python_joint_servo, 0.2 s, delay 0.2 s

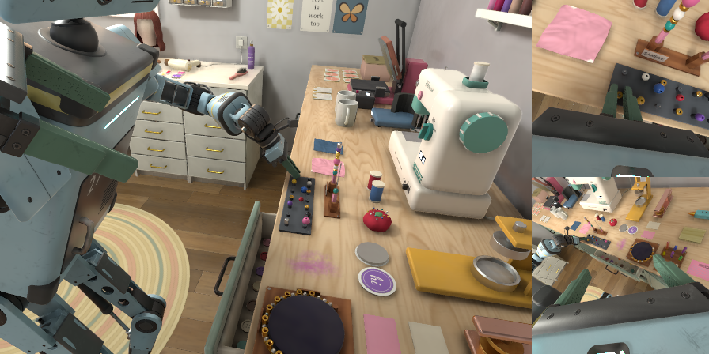R joints 36 81 59 136 -55 94 35, 268 -319 411, 62 48 -62, 49 -86 -17, 110. L joints 60 59 -50 121 -145 69 51, 528 289 29, 64 -6 -77, -10 -100 0, 12. Torso joints 440. Base. Camera 406 -601 529, 3 86 -50, 100 -1 4
right.servo_j([0.627, 1.416, 1.032, 2.372, -0.952, 1.634, 0.604])
right.gripper.move(0.110)
left.servo_j([1.054, 1.036, -0.877, 2.120, -2.526, 1.197, 0.886])
left.gripper.move(0.012)
torso.move(0.440)
base.move(0.000, 0.000, 0.000)

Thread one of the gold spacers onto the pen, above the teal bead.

left.servo_j([1.074, 1.037, -0.867, 2.134, -2.502, 1.223, 0.881])
left.gripper.move(0.009)
